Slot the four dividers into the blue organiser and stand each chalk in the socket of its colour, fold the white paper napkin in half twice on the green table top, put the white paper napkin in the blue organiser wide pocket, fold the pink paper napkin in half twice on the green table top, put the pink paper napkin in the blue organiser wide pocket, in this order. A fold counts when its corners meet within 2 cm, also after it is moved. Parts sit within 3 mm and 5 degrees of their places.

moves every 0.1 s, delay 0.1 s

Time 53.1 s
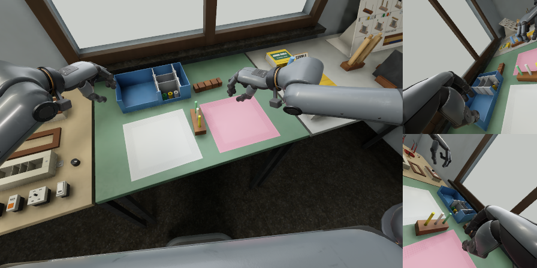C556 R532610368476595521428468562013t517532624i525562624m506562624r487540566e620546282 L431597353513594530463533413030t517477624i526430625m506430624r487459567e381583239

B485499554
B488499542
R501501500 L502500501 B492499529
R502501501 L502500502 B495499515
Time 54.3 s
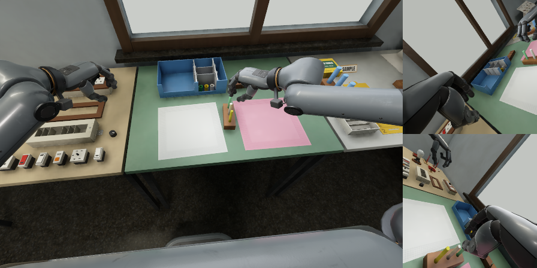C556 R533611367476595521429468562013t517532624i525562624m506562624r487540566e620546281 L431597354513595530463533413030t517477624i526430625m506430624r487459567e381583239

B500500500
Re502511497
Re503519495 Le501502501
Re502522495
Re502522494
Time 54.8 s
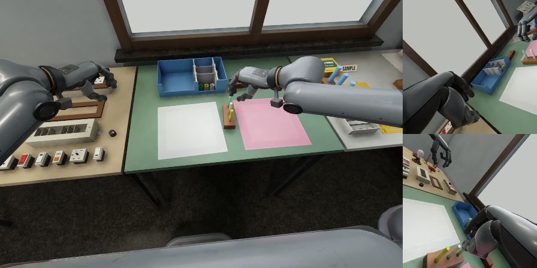C556 R533610367476595521428468562013t517532624i525562624m506562624r487540566e621549280 L431596354513595530463533413030t517477624i526430625m506430624r487459567e381583239

R500500500e501524494
R500499501e500528493
Re498532493
Re496535492
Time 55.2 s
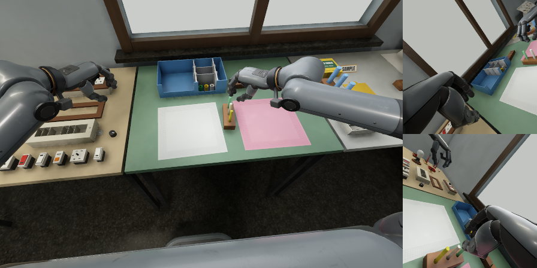C556 R533611367476595521428468562013t517532624i525562624m506562624r487540566e621560277 L431597354513595530463533413030t517477624i526430625m506430624r487459567e381584239

R500499500e494537491
R500499500501500500500e491539491
R500499500e487541491
R500499501e482543492
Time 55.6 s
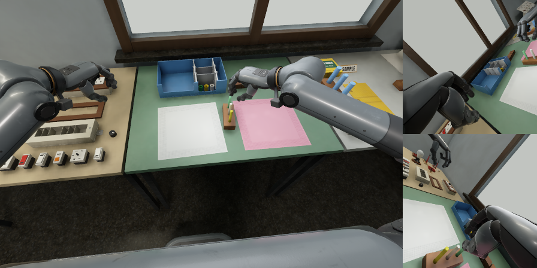C556 R533611367475595521428468562013t517532624i525562624m506562624r487540566e619576274 L431597354513595530463533413030t517477624i526430625m506430624r487459567e381584239

Re478542493
Re473542493
R500499500e469541494
R500499501e465538495
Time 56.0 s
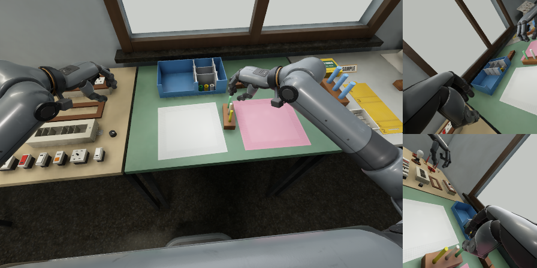C556 R533611367475595521428468562013t517532624i525562624m506562624r487540566e610594270 L431597354513595530463533413030t517477624i526430625m506430624r487459567e381584239

Re465533496
R500499500e477519498
hold
hold
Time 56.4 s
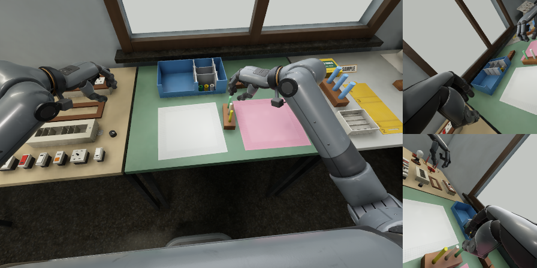C556 R533611367475595520428468562013t517532624i525562624m506562624r487540566e597607269 L431597354513595530463533413030t517477624i526430625m506430624r487459567e382584239

R501500500500501500500
hold
R499503501501499498500
R496509504502496493500
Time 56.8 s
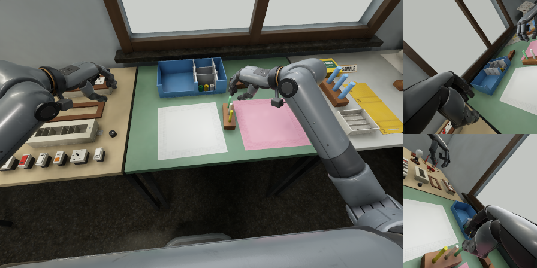C556 R533611367475595521429468562013t517532624i525562624m506562624r487540566e596607269 L431597354513595530463533413030t517477624i526430625m506430624r487459567e381584239

R494513507503493489500
R493514507503493489500
R495512505502495491500
hold
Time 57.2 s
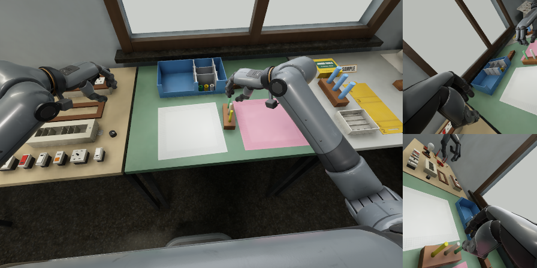C556 R531616370486596523420475555013t517532624i525562624m506562624r487540566e596605273 L431597354513595530463533413030t517477624i526430625m506430624r487459567e381584239

R500501501
hold
hold
hold
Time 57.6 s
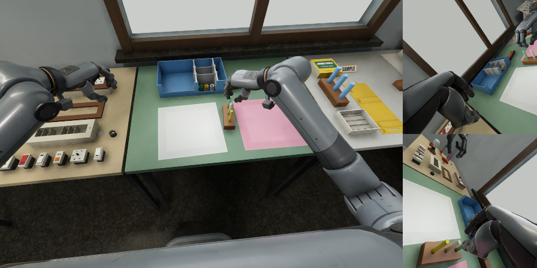C556 R531617371489597523418478553013t517532624i525562624m506562624r487540566e596605274 L431597354513595530463533413030t517477624i526430625m506430624r487459567e381584239

hold
R499500499
hold
R499500500
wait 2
R501506501494499500500
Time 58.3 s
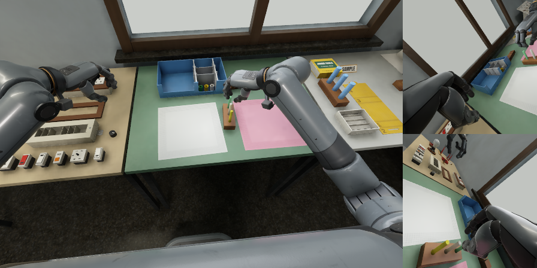C556 R530617370489597523418478553013t517532624i525562624m506562624r487540566e596605274 L431597354513595530463533413030t517477624i526430625m506430624r487459567e381584239

R501512502488499500500
R500516503487500500500
R500517503489500499500
R500516502492500498500
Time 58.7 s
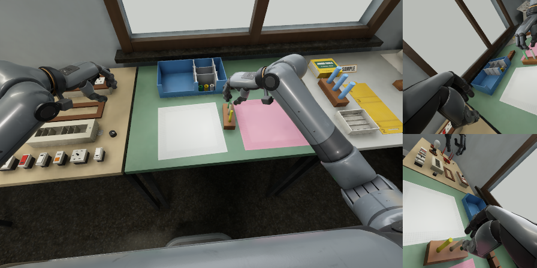C556 R531622371489599510418486555013t517532624i525562624m506562624r487540566e595603278 L431597354513595530463533413030t517477624i526430625m506430624r487459567e381584239

R499513500496500497500
R499506500
hold
R500500500500500500500
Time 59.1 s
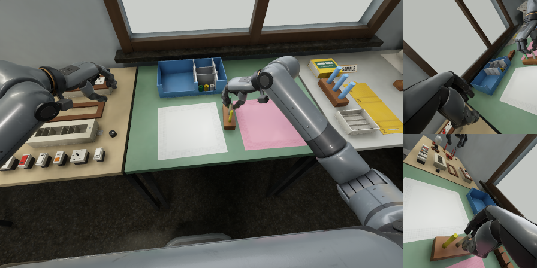C556 R531627371492600503418492556013t517532624i525562624m506562624r487540566e594603281 L431597354513595530463533413030t517477624i526430625m506430624r487459567e381584239

hold
Rt500503500i500499500m500498500
Rt500505500i500496500m500496500
Rt500505500m500495500
Rt500505500i500496500m500495500
Rt500501500i500500501m500495500
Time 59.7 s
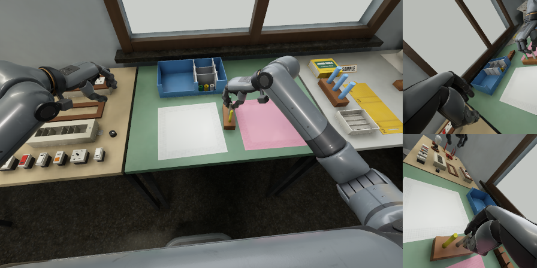C556 R531627371492600503418492556006t516536624i525559624m506557624r487540566e594603281 L431597354513595530463533413030t517477624i526430625m506430624r487459567e381584239

Ri500501500m500495500
Rt501503499i500498499m500500499
Rt501508498i500495499m500499499r500500499
Rt502512496i499493498m500498498r500500497
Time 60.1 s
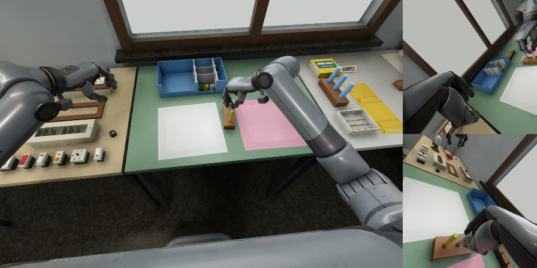C556 R531627371492600503418492556003t516537624i525559625m506553624r487540566e594603281 L431597354513595530463533413030t517477624i526430625m506430624r487459567e381584239

Rt502513495i499492497m500496498
Rt502512496i499491497r500500497
Rt502510497r500500497
Rr500500497
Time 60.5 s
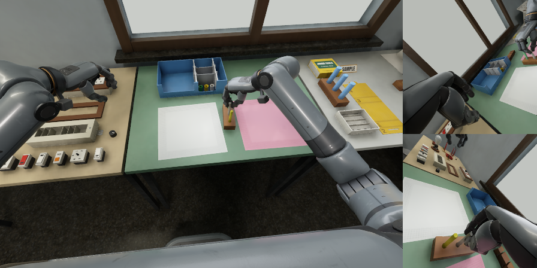C556 R531627371492600503418492556000t516541623i525559625m506551622r487540563e594603281 L431597354513595530463533413030t517477624i526430625m506430624r487459567e381584239

Rr500500497
R500498500
R501486499i499490497r500501497
R502472499
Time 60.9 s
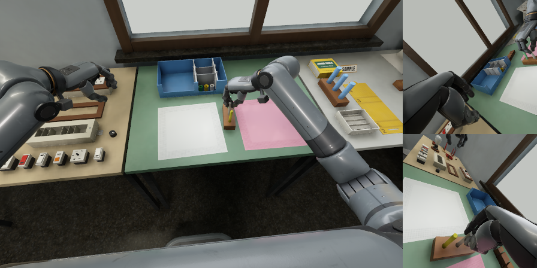C556 R531626371492600503418492556000t516541623i525559625m506551622r487540560e594603281 L431597354513595530463533413030t517477624i526430625m506430624r487459567e381584239

R502460500500502500500
R500455503500505500500t503511497m500498500r500501499
R493463516500511500500
R486475532500516500500
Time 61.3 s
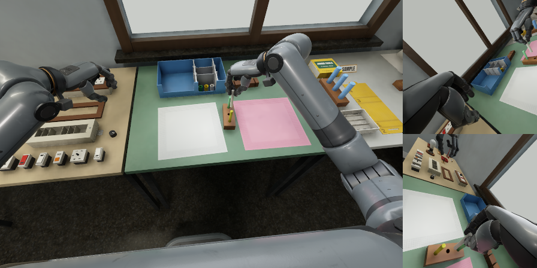C556 R531609372492600504421492561000t516540623i525559625m506550622r487542557e595599285 L431597354513595530463533413030t517477624i526430625m506430624r487459567e381584239

R481490542500519499500
R479498547501521499500t503512496i499489496m500498499r500501499
R479501547501521500500
R479501547501521500500
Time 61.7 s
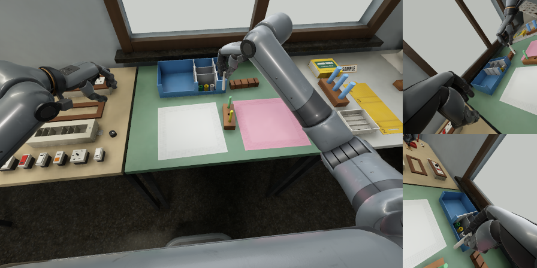C556 R523605390494600505441493581000t516540624i525559625m506550623r486543557e585594297 L431597354513595530463533413030t517477624i526430625m506430624r487459567e381584239

R480503546502520499500
R481506542502518499500
R486516530501513499500
R493526515501507500500
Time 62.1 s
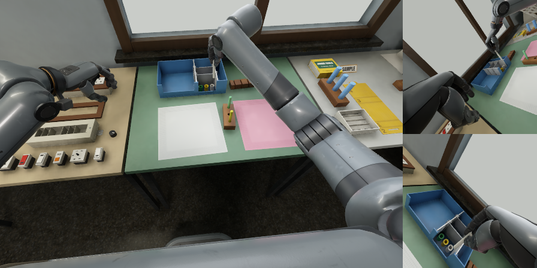C556 R515607409497600507466493594000t516540624i525559625m506550623r486543556e570588307 L431597354513595530463533413030t517477624i526430625m506430624r487459567e382584239

R498528505
R501523501
R501513500
hold
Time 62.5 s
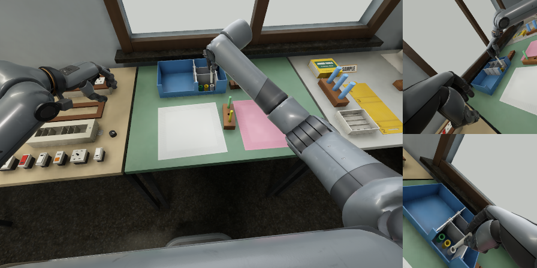C556 R514617411497600507469492595000t516540624i525559625m506550623r486543556e565589307 L431597354513595530463533413030t517477624i526430625m506430624r487459567e381584239

hold
hold
R503504500501500502500
R505509501502500503500
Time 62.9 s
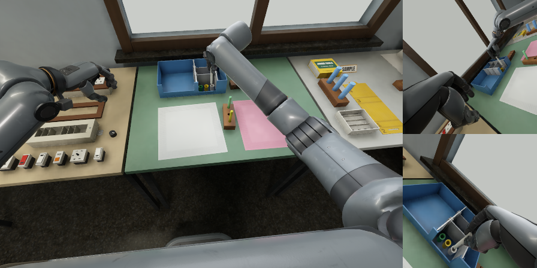C556 R514618411497600508469491595000t516540624i525559625m506550623r486543556e565590307 L431597354513595530463533413030t517477624i526430625m506430624r487459567e381584239

R505512501501500503500
R503511501
R501512500
R500512499
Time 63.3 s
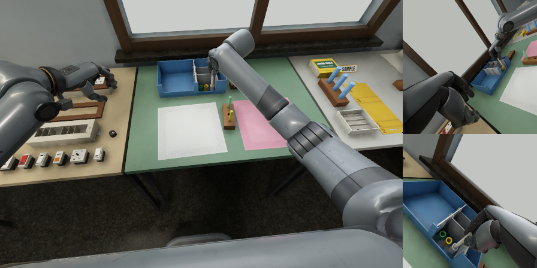C556 R515623412493599509469489595000t516540624i525559625m506550623r486543556e566592305 L431597354513595530463533413030t517477624i526430625m506430624r487459567e381584239

R500511500
R500510500
R500508499
hold
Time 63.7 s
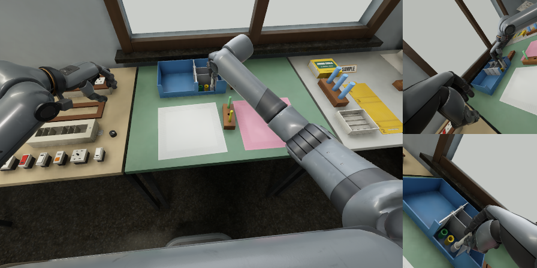C556 R515626412494599510469488594000t516540624i525559625m506549621r486543556e566593305 L431597354513594530463533413030t517477624i526430625m506430624r487459567e381584239

hold
Rt503509497i499491497m500500501
R500505499t501503499i500497499
Rt500499500i500501500m500501500
R500504500t500499500m500502500
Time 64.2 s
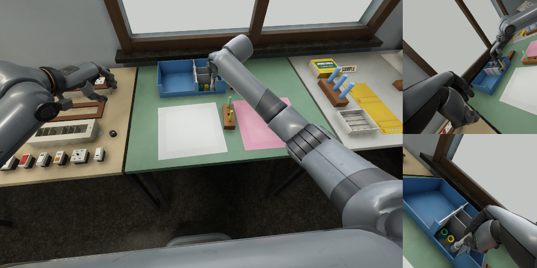C556 R515626412494599510469488594000t516540624i525559625m506549621r486543556e566593305 L431597354513594530463533413030t517477624i526430625m506430624r487459567e381584239

R500502499t500499500i500502500
R500499499t500498500i500502500m500504501
R500491499t500493500i501505500m500508502r500499502
R501482496501499500500i500503499m500511503r500499505
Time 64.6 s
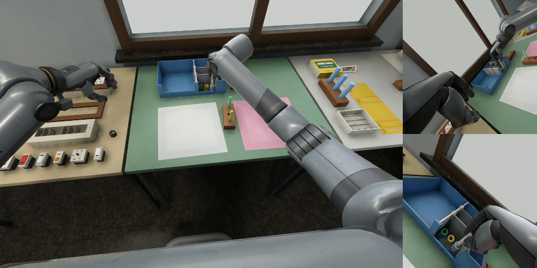C556 R515626411494599509469489595002t516538624i525562625m506550621r486543556e566593305 L431597354513595530463533413030t517477624i526430625m506430624r487459567e381584239

R505479481506494499500t501496500i500500499r500497507
R511483466510488498500i500498500m500504502r500498507
R514490455512485498500i500498500r500499505
R515494452512483498500m500501501r500500503
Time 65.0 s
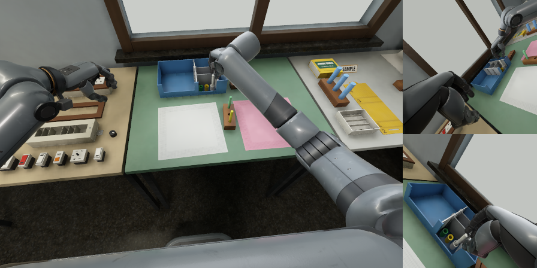C556 R518618404494598517461482590013t516532624i525563625m506561624r487540563e574597299 L431597354513595530463533413030t517477624i526430625m506430624r487459567e382584239

R514498452509482497500
R513499453506482497500r500500501
R513500453502483497500
R514501455500483497500
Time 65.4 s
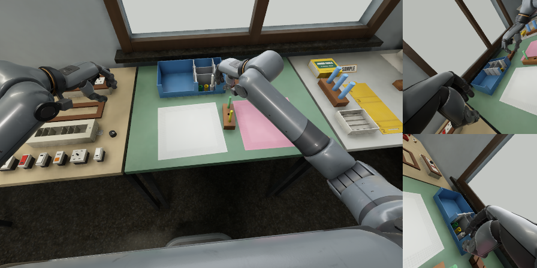C556 R523616385492595529439472574013t517532624i525562625m506562625r487540566e592602283 L431597354513595530463533413030t517477624i526430625m506430624r487459567e381584239

R513501460499484497500
R510502466497486497500
R508501472497489497500
R506501478497491498500
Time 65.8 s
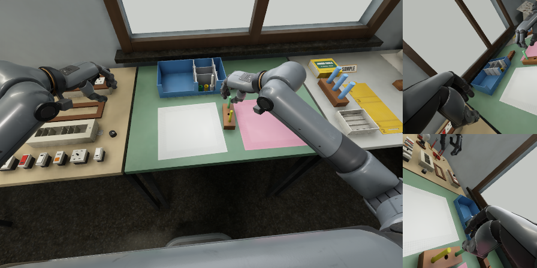C556 R528617368490596527423476559013t517532624i525562625m506562625r487540566e604598273 L431597354513595530463533413030t517477624i526430625m506430624r487459567e381584239

R504501487498495499500
hold
hold
hold
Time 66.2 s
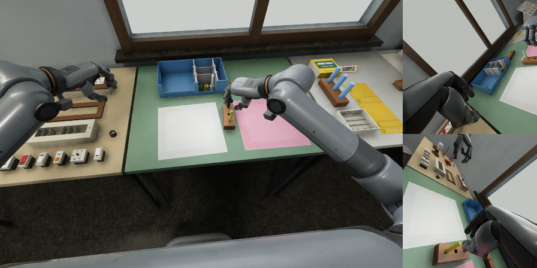C556 R530617361490597524418479553013t517532624i525562625m506562625r487540566e609596270 L431597354513595530463533413030t517477624i526430625m506430624r487459567e381584239

R500500500
R500501500499500500500
R500506501494500500500
R500512502489500500500
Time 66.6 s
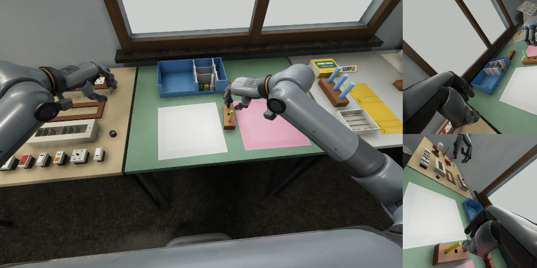C556 R530617362490597523418479553013t517532624i525562625m506562625r487540566e609595270 L431597354513595530463533413030t517477624i526430625m506430624r487459567e381584239

R500516502488500499500
R500518501489500498500
R500515501493500497500
R500512500497500497500
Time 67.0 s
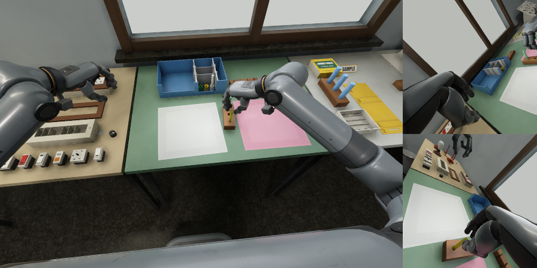C556 R530624362492599507418489556013t517532624i525562625m506562625r487540566e607595275 L431597354513595530463533413030t517477624i526430625m506430624r487459567e381584239

R500507500499500498500
hold
hold
hold
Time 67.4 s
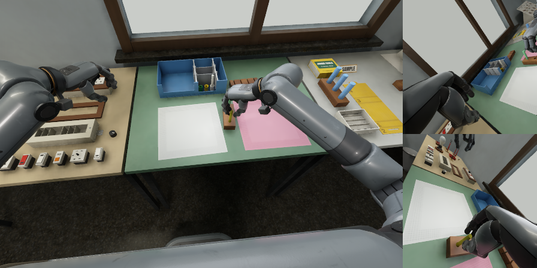C556 R530627362494600504418493556013t517532624i525562625m506562625r487540566e606595277 L431597354513595530463533413030t517477624i526430625m506430624r487459567e381584239

Rt500506500i500495500m500495500
hold
Rt500506500i500495500m500495500
Rt500506500i499494500m500494500
Rt500501500i500499500m500495500
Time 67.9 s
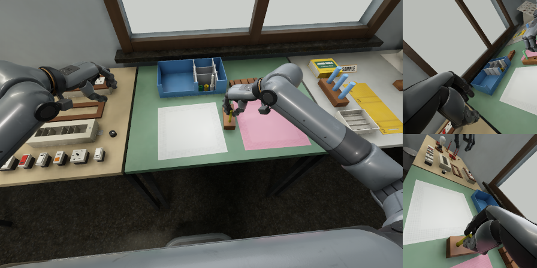C556 R530627362494600504418493556004t516537624i524558625m506556625r487540566e606595277 L431597354513595530463533413030t517477624i526430625m506430624r487459567e381584239

Rt501504499i500497499m500499499
R500500500t502509497i500495498m500499498r500500498
Rt502511496i500494498m500499498r500500497
hold
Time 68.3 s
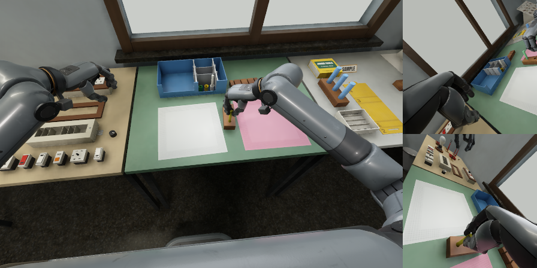C556 R530627362494600504418493556001t516539624i524558625m506554624r487540565e606595277 L431597354513595530463533413030t517477624i526430625m506430624r487459567e381584239

Rt501510496i499492497m500497499r500500497
Rt501509497r500500497
Rt502509497
R500493500m500499500r500500497
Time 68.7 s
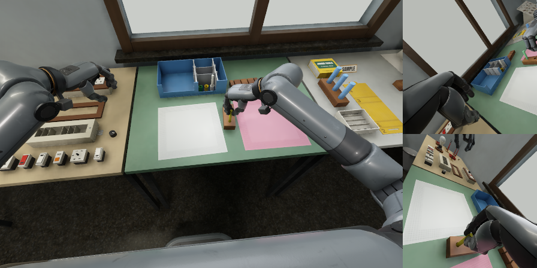C556 R530627362494600504418493556000t516539623i524557625m506552623r487540562e606595277 L431597354513595530463533413030t517477624i526430625m506430624r487459567e381584239

R501480499
R501466499500502500500
R501456500500504500500r500501498
R496459510500509500500
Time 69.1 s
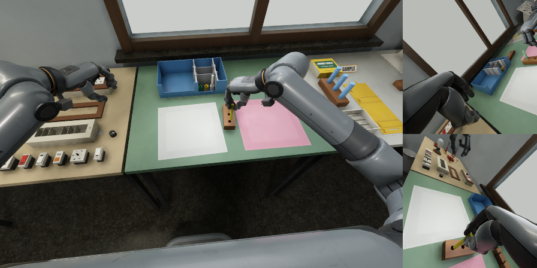C556 R531617362494600504419493558000t516539623i524557625m506552624r487540559e607592278 L431597354513595530463533413030t517477624i526430625m506430624r487459567e381584239

R488472526500515500500
R482486538500520500500r500501499
R479495544500521500500
R478500546500521500500t503512497i499491497r500501499
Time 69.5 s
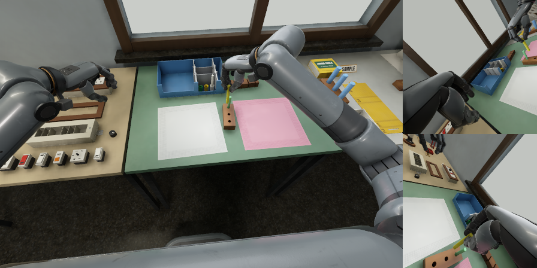C556 R525606373495600505434493575000t516539623i524557625m506552624r487542557e601590288 L431597354513595530463533413030t517477624i526430625m506430624r487459567e381584239

R478501547501522500500t503513496i499490497m500498499r500501499
R478502547501522500500
R478502547501521500500i499489496
R479503546501521499500
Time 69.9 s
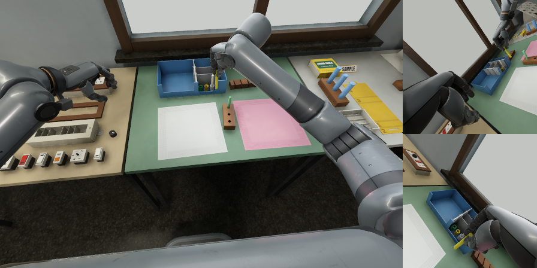C556 R516606393497600506461493592000t516540624i524558626m506552624r486543556e585589301 L431597354513595530463533413030t517477624i526430625m506430624r487459567e381584239

R479504544501520499500
R483510535501516499500
R489521522502510500500
R496527510502505500500
